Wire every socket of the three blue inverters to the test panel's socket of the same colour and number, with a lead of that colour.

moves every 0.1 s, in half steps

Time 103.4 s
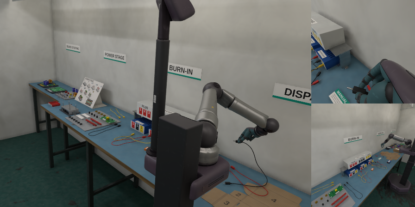C516 R636644585446583516529500596001t515535624i516558625m507545563r490543556l478542551e580568565

R525360498500522500500e472424473
R525360498500522502500e472428471
R525360496500522502500e470434471
R525360496500524500500e473438469
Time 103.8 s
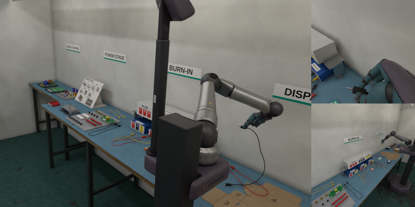C516 R640621585448582523541500591001t515535624i516558625m507545563r490543556l478542551e575556560

R525360496500524500500e473442469
R523360498500522500500e475446470
R523360498500522500500e479450468
R525362498502522500500e481454469
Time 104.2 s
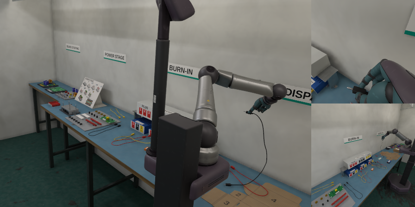C516 R644598586452583530553500585001t515535624i516558625m507545563r490543556l478542551e571546555

R526362492500524500500e485458469
R527362486500526500500e487462469
R527366472500528500500e489464470
R528374450500534500500
